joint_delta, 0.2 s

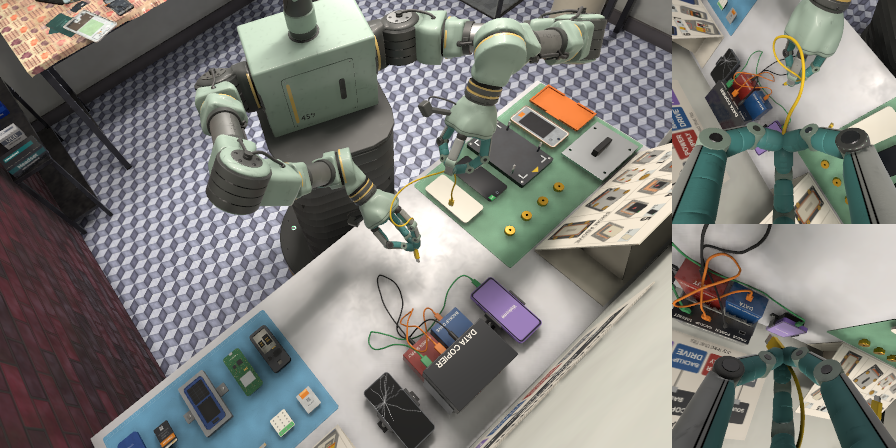R joints 113 2 -127 132 46 -79 66, 453 85 929, 66 44 -60, -48 87 10, 0, tips 0 -8 146, 5 1 148, -7 2 148. L joints 101 56 -64 125 139 -105 119, 418 179 1114, 30 -40 -86, -94 -24 -22, 0, tips 0 6 133, 7 -5 134, -7 -5 133. Torso joints 310. Base. Camera 871 -105 1873, -49 4 -87, 30 95 -12

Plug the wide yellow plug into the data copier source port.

R517489469474472533399500t500506497i488494493m511495494 L474510503521475515496501t500488491i484510486m516509486 B500500500
